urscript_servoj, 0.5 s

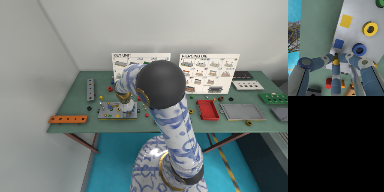R joints -51 22 -13 118 7 41 48, 362 252 57, 0 -1 -100, 97 -24 0, 11, tips 0 -14 146, 12 7 146, -10 6 146. Torso joints 520. Base. Camera 15 151 687, 61 0 -79, 0 -100 0
servoj([-0.8941, 0.3821, -0.2296, 2.0590, 0.1242, 0.7195, 0.8311])
rq_move(236)
set_thumb([0.000, -0.014, 0.146])
set_index([0.012, 0.007, 0.146])
set_middle([-0.010, 0.006, 0.146])
set_torso([0.520])
set_base([0.000, 0.000, 0.0000])

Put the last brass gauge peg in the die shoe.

servoj([-0.8856, 0.4077, -0.2231, 2.0659, 0.1337, 0.6876, 0.8208])
rq_move(255)
set_thumb([0.000, -0.004, 0.141])
set_index([0.000, -0.001, 0.139])
set_middle([0.001, -0.001, 0.139])
set_base([0.000, 0.000, 0.0001])
